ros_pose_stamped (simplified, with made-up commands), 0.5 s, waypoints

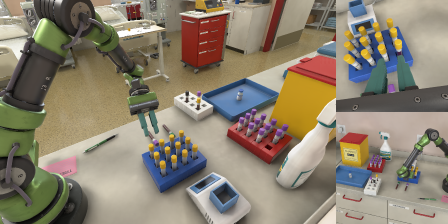R 322 57 93, -14 -80 -58, -99 16 2, 22. Camera 184 -331 477, 37 70 -61, 86 -50 -5
pose: {position: {x: 0.3223, y: 0.0574, z: 0.0931}, orientation: {x: 0.580, y: -0.673, z: 0.290, w: 0.355}}
gripper: {position: 0.0220}

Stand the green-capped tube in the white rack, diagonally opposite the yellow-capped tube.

pose: {position: {x: 0.3714, y: 0.0731, z: 0.0820}, orientation: {x: 0.671, y: -0.721, z: 0.106, w: 0.137}}
gripper: {position: 0.0320}
